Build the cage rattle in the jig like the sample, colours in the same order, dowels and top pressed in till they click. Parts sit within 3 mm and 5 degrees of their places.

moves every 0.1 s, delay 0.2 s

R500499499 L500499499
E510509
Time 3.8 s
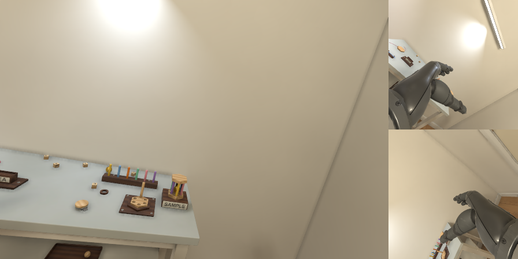C509 R589519305436498577576509564096t515488623i521606624m504606625r487607622l472604602e639583229 L425518278579484559561509421096t515512623i521394624m504394625r487393622l472396602e404605209 E463489

E534532
E568564
E599594
E619613
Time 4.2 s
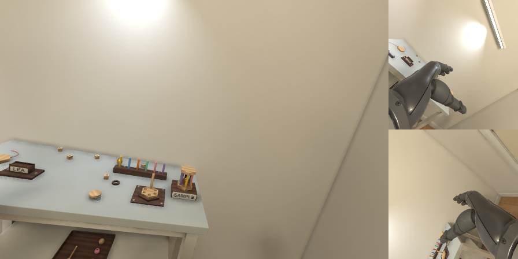C514 R594517298442498581581509558096t515488623i521606624m504606625r487607622l472604602e638581219 L428516283583484553555509417096t515512623i521394624m504394625r487393622l472396602e402603216 E468493

E623616
E609603
E579575
hold
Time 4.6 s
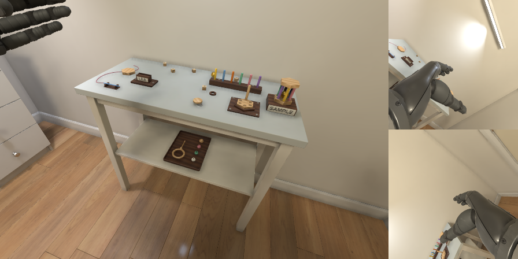C544 R615505252483498599598509517096t515488623i521606624m504606625r487607622l472604602e620568162 L460504312598484511512509401096t515512623i521394624m504394625r487393622l472396602e407591263 E496520

hold
hold
hold
hold
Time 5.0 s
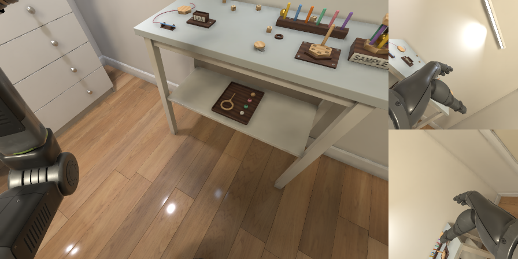C555 R619501232502498600600509498096t515488623i521606624m504606625r487607622l472604602e607565143 L478500321598484492493509401096t515512623i521394624m504394625r487393622l472396602e417587283 E508531

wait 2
R499497498 L499497498
R499491496501500500500e493490491 L499490496501500500500e495491496
R498484495e489479483 L498481495e492481490
R498475493e488469479 L498473494e491472485
R497467487503500499500e493468483 L499471496501500500500e493469485
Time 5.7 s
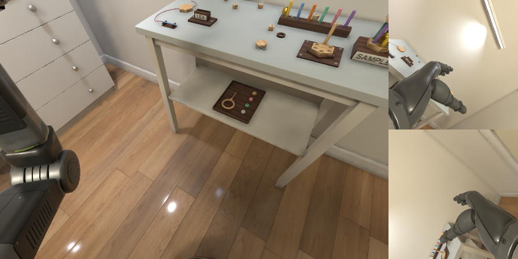C555 R619501232503498600600509498096t515488623i521606624m504606625r487607622l472604602e606564141 L478499321598484491493509401096t515512623i521394624m504394625r487393622l472396602e416586283 E508532

R497459480505500499500e497473487 L499471499e494468487
R497460478506500499500e499478490 L499473500e496470488
R497464479505500499500e500481492 L499476500e497473487
R497467480505500499500e499483492 L500478500e498474487
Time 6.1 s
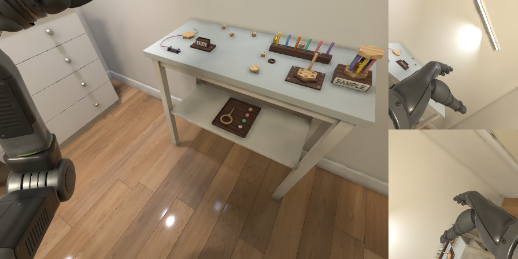C550 R619502236503493600600509498096t515488623i521606624m504606625r487607622l472604602e603567143 L479502328598484491492511401096t515512623i521394624m504394625r487393622l472396602e415588287 E508531

R497467481505500499500e499482492 L499478500e498474487
R497466480505500500500e499481492 L500478500e498474488
R496468482505500500500e500482493 L499478501e499474489
R497469482505500499500e499482493 L500480502e499475489
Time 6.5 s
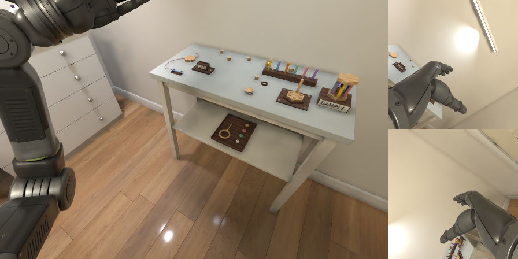C546 R619502236503486599600508498096t515488623i521606624m504606625r487607622l472604602e604573148 L481507337598484490492510401096t515512623i521394624m504394625r487393622l472396602e415591291 E508531

R497470483504500499500e499482493 L499480502e499475489
R497470484504500499500e499482494 L500481502499500500500e499475489
R497473486503500500500e499483494 L500483502e498476489
R498480490503500500500e497487495 L500488503499500500500e498480488
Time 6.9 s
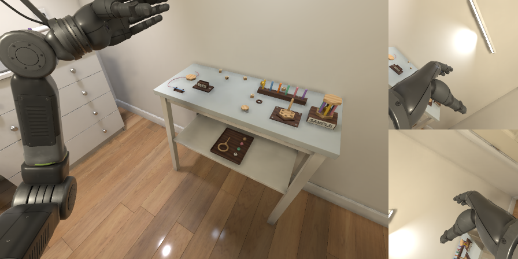C543 R620502236503480598600507498096t515488623i521606624m504606625r487607622l472604602e604578153 L482511345598484490492510401096t515512623i521394624m504394625r487393622l472396602e416593295 E508531

R499489495 L499496504e498489492
hold
R499499501 L500502503499500500500
hold
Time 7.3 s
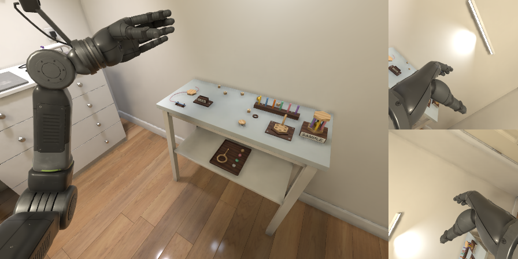C540 R620504237503476597600507498096t515488623i521606624m504606625r487607622l472604602e604583157 L483516352598484490492510401096t515512623i521394624m504394625r487393622l472396602e416596297 E508531

hold
hold
hold
L499499500i499500500m500510500r500504501
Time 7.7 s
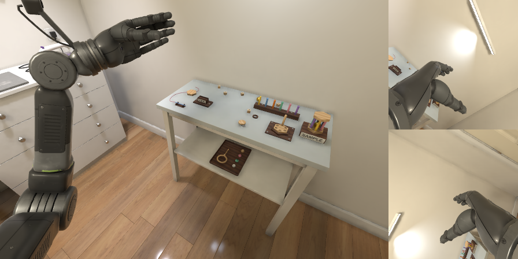C540 R620504237503476597600507498096t515488623i521606624m504606625r487607622l472604602e604583156 L483517352598484490492509401096t515512623i521394624m504394625r487393622l472396602e416596297 E508531

Li497500500m500534493r500524499l501512505
Li495500500m501555471r501558481l504543504
Li495500500m502549457r502559455l507563480
Lm502526462r503538450l506550456
Lm501508480r502511468l503522458
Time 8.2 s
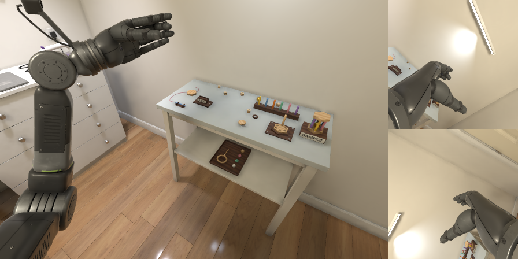C540 R620504237503476597600507498096t515488623i521606624m504606625r487607622l472604602e604583156 L483517352598484490492509401085t515512623i518395624m504430616r487423619l473413608e416596297 E508531

Lm500502493l500502477
Lm500500495l500499492
Lm500500496r500499495l500499496
Rt509505502i500504498m500501500
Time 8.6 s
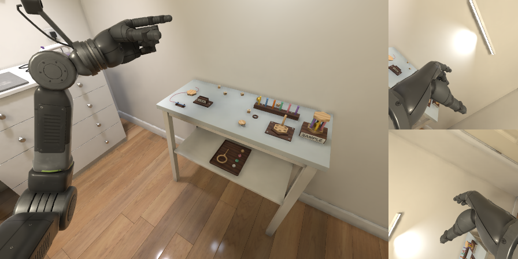C540 R620504237503476597600507498096t515488623i521606624m504606625r487607622l472604602e604583157 L483517352598484490492509401072t515512623i515395624m506457579r490461571l479462564e416596297 E508531

Rt540529500i501512494m500511498r500505499l500501499 Lr500500498
Rt559560485i504528483m500526493r498515494l497504497 Lr500500499
Rt547584465i505535474m500534486r497523488l493512491
Rt505587453i505529476m500530483r496526484l489518485
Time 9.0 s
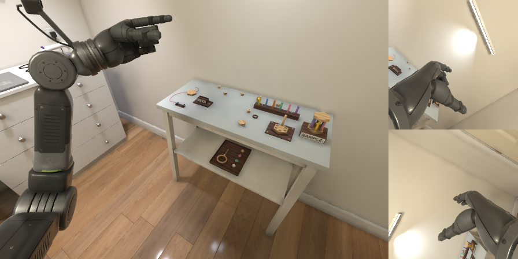C540 R620504237503476597600507498096t529495625i521608623m504609625r487608621l472604602e604583157 L483517352598484490492509401072t515512623i515395624m506457575r490460566l478461560e416596297 E508531

Rt482560465i502514487m501521484r497517488l491516485
Rt484527483r498514488l494510488
Rt490507497i498494506m500502498r499507493l498503496
Rt496492507i492470523m499475516r500491507l499499500
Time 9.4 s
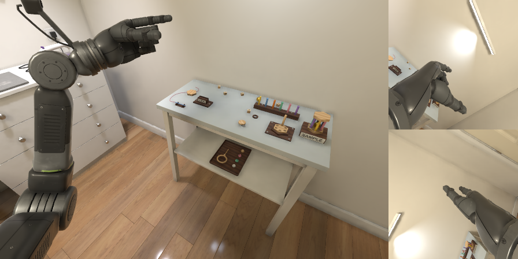C540 R620504237503476597600507498036t568594580i526642599m504648607r483637606l462620590e604583157 L483517352598484490492509401072t515512623i515395624m506457575r490460566l478461560e416596297 E508531

Rt490478512i491438529m499422517r502445520l503471517
Rt481464510i493420519m501400480r506407496l512432508
Rt470456499i498436504m503426456r507416456l516423477
Rt474465494i501464496m502469460l511449458
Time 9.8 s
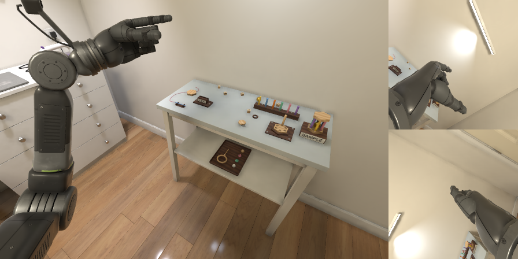C540 R620504237503476597600507498009t556593584i519613621m503619622r483624613l461615593e604583157 L483517352598484490492509401072t515512623i515395624m506457575r490460566l478461560e416596297 E508531

Ri501488497m501494484l507485465
Rt491491496i501495499m500498493l503499486
Ri501496499m500500495r500500495l501500495
Rt498498499i500498500m500500496
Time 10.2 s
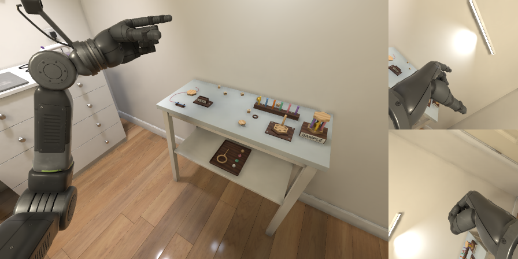C540 R620504237503476597600507498000t526548583i517550625m506544580r490540571l477538565e604583156 L483517352598484490492509401072t515512623i515395624m506457575r490460566l478461560e416596297 E508531

Rt499499499 B506501496
B515503490
B525506483
B535508477
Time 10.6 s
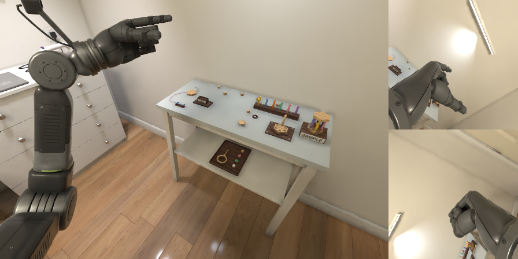C540 R620504237503476597600507498000t521544581i517547624m506544574r490540566l478538560e604583157 L483516352598484490492509401072t515512623i515395624m506457575r490460566l478461560e416596298 E508531

B544509471
B550510467
B557511463
B562512460
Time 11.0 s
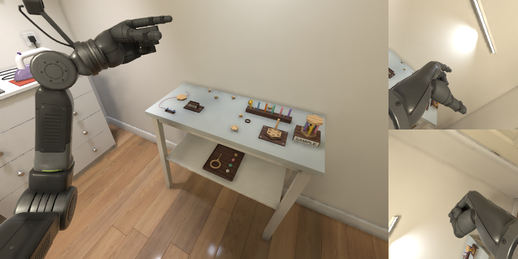C540 R620504238503476597600507498000t521544580i517547624m506544574r490540566l478538560e605583157 L483517353598484490492509401072t515512623i515395624m506457575r490460566l478461560e416596297 E508531

B565512457
B568513455
B567512456
B567512456
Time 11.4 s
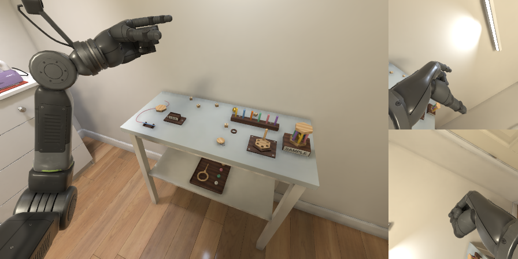C540 R620504237503476597600507498000t521544580i517547624m506544574r490540566l478538560e605583157 L483517352598484490492509401072t515512623i515395624m506457575r490460566l478461560e416596297 E508531

B564512458
B559512461
B552510466
B545509470
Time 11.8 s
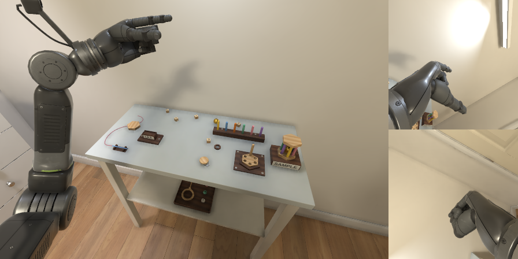C540 R620504237503476597600507498000t521544580i517546624m506544574r490540566l478538560e604583156 L483517352598484490492509401072t515512623i515395624m506457575r490460566l478461560e416595296 E508531

B538508475
B528506481
B518504488
B508502494
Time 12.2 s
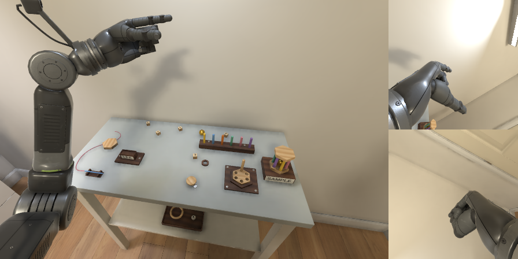C540 R620504237503476597600507498000t521544580i517546624m506544574r490540566l478538560e604583156 L483517352598484490492509401072t515512623i515395624m506457575r490460566l478461560e416595296 E508531

hold
hold
hold
hold
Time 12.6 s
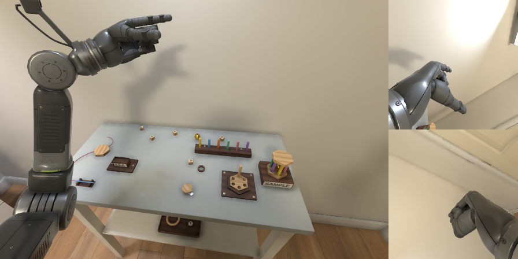C540 R620504237503476597600507498000t521544580i517546624m506544574r490540566l478538560e604583156 L483517352598484490491509401072t515512623i515395624m506457575r490460566l478461560e416595296 E508531

hold
hold
hold
hold
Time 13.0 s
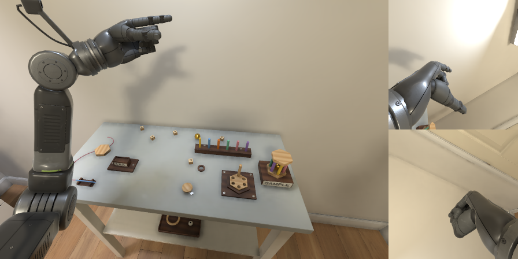C540 R620504237503476597600507498000t521544580i517546624m506544574r490540566l478538560e604583156 L483517352598484490492509401072t515512623i515395624m506457575r490460566l478461560e416596297 E508531

hold
Rr501494500
hold
Rr500494501
hold
Rr500499501
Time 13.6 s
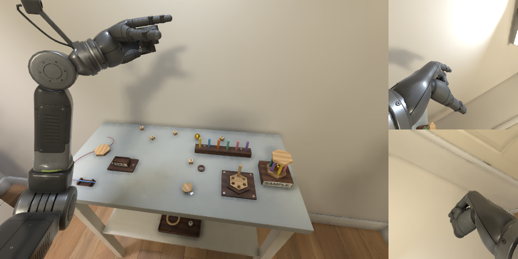C540 R620504237503476597600507498000t521544580i517546624m506544574r491535566l478538560e604583157 L483517352598484490492509401072t515512623i515395624m506457575r490460566l478461560e416596297 E508531

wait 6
R499498501
hold
hold
hold
hold
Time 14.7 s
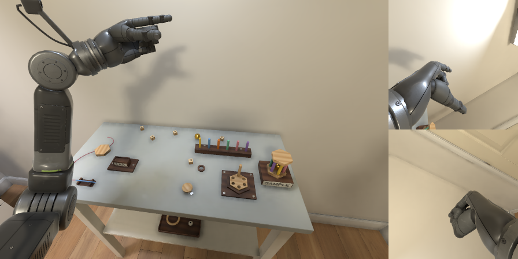C540 R620503237503476597600507498000t521544580i517546624m506544574r491533567l478538560e604583156 L483517352598484490492509401072t515512623i515395624m506457575r490460566l478461560e416596297 E508531

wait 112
R497502509494496498500e513498511 L500505503499499502500t500497501i500508502
R494504518486492495500e522492515 L501511507499498504500t500492502i500514502
R492507529478486491500e523479515 L503520512498497507500t500489501i500516501
R490510538471483488500e525469513 L504527515498495510500t500488501i500512500
R487511544468479487500e530461518 L505531517497494512500t500490500i500510500
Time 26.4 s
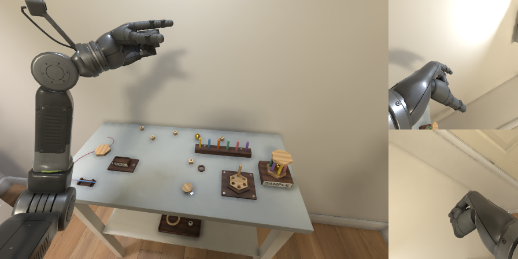C540 R618505242495488599600503505000t521544580i517546624m506544574r491533567l478538560e609581160 L484520354599487492493508401061t515507624i515406626m506457575r490460566l478461560e415595296 E508531

R485513547467477486500e533456529 L506535519497494513500t500490500i500505500
R486514549467476486500e535455540 L506535519497494514500t500490500i500505500
R486516550468476486500 L506538520497493514500t500501500i500501500
R485516552469474487500 L505535520497493514500t500491500i501514499m500500498r500500499l501500499
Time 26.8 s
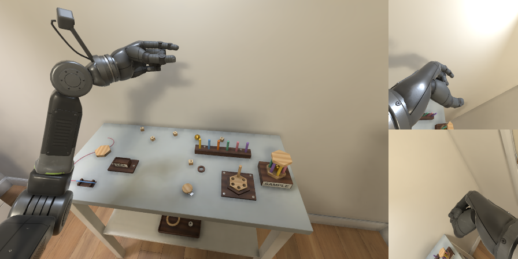C540 R612513259469534589593494535000t521544580i517546624m506544574r491533567l478538560e620567168 L486534361600503500500503400042t515493625i515417626m506457575r490460566l478461560e413596295 E508531

R484518552471473487500 L505534519497494513500t500501500i500501500m500500499r499500500l501500500
R483521553473470488500e523485594 L506535519497494513500t500499499
R482524554476468490500e512493594 L507536519497493514500t500500499i500498500m500500501r500500501
R481527554480466493500e503498579 L507535519497493514500t500497500i500498500
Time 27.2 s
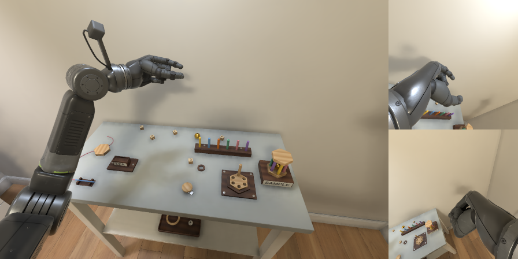C540 R606521277452572551573500568000t521544580i517546624m506544574r491533567l478538560e634552193 L488548368597522508508500400034t515489625i516424625m506457573r490460566l479461559e412595295 E508531

R481531552484464495500 L506535518496493514500t500497500
R482533548490463497500 L506535517497494514500
R482535545495464499500 L506534517497494513500
R483538541501466501500 L507534517497494513500
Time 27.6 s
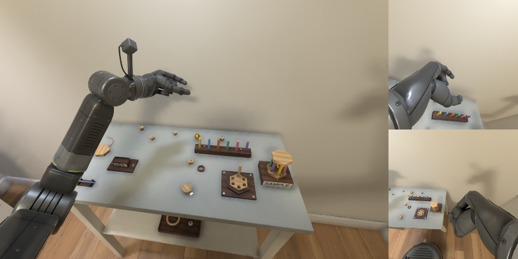C540 R598534297446584503533517593000t521544580i517546624m506544574r491533567l478538560e636551226 L491564377590541515518497402034t515487624i515420625m506457574r490460566l479461560e415595296 E508531

R484541538506467503500 L507534518497493513500
R485544533513469504500 L507535518497493514500
R486545528519471505500 L507535518497493514500
R488544521524476504500 L507534516498494512500
